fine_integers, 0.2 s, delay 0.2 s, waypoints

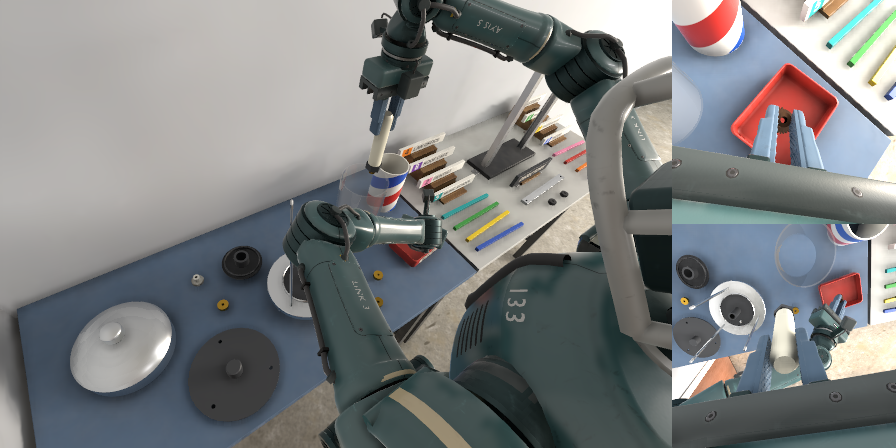R 486 -85 420, 0 0 -100, -1 -100 0, 25. L 405 -238 93, 37 -55 -75, -84 -54 -1, 14. Base. Camera 122 315 766, 47 -43 -77, -56 -82 11
48597,-8533,42039,-31404,158,-75,2468,40539,-23849,9304,23392,-12780,8902,1365,0,0,0

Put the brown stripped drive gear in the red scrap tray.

48605,-8493,41982,-31403,158,-130,1479,40948,-26187,7290,22191,-13922,8673,389,4,-2,-2
